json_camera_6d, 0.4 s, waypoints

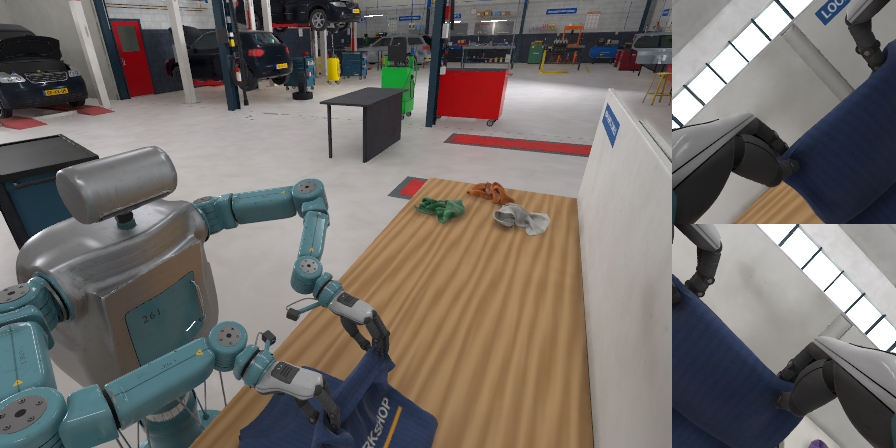R -13 344 656, 49 85 18, 75 -32 -58, 4, tips 6 33 124, 21 48 125, 7 55 127. L 84 268 804, 45 88 12, -69 26 67, 2, tips 21 -41 123, 20 -59 126, 7 -56 126. Base. Camera 1623, -3 -89 -45
{"right": {"position": [-0.013, 0.344, 0.656], "rotation": [0.435, -0.420, 0.797, 0.753, -0.316, -0.577], "gripper": 0.004, "thumb": [0.006, 0.033, 0.124], "index": [0.021, 0.048, 0.125], "middle": [0.007, 0.055, 0.127]}, "left": {"position": [0.084, 0.268, 0.804], "rotation": [-0.562, 0.387, -0.731, -0.693, 0.262, 0.672], "gripper": 0.002, "thumb": [0.021, -0.041, 0.123], "index": [0.020, -0.059, 0.126], "middle": [0.007, -0.056, 0.126]}, "base": [0.000, 0.000, 0.000]}

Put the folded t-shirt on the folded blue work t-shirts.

{"right": {"position": [-0.081, 0.407, 0.728], "rotation": [0.401, -0.420, 0.814, 0.721, -0.404, -0.564], "gripper": 0.000, "thumb": [0.020, 0.074, 0.104], "index": [0.018, 0.024, 0.111], "middle": [0.005, 0.037, 0.117]}, "left": {"position": [0.009, 0.329, 0.880], "rotation": [-0.527, 0.399, -0.751, -0.666, 0.354, 0.656], "gripper": 0.000, "thumb": [0.020, -0.073, 0.105], "index": [0.019, -0.033, 0.113], "middle": [0.005, -0.042, 0.118]}, "base": [0.000, 0.000, 0.000]}
